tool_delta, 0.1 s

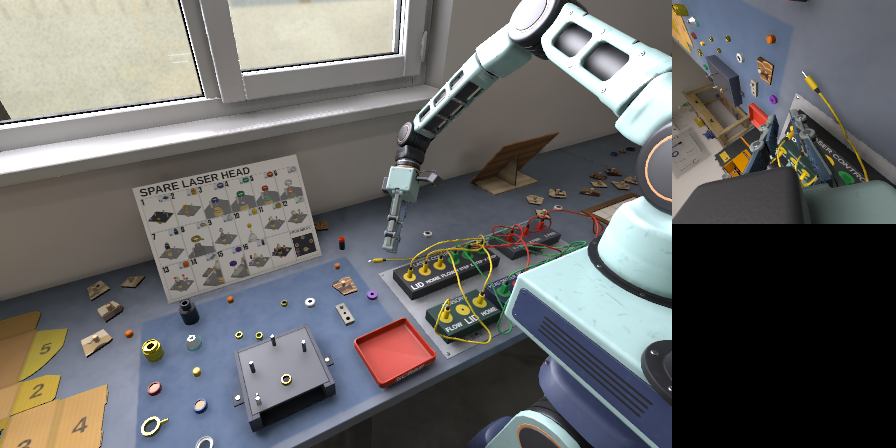R 114 507 643, -26 69 -67, 35 72 60, 24. Base. Camera 587, -2 57 82, 100 4 0

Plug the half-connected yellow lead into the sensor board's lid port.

R515510496491531464500 B500500500
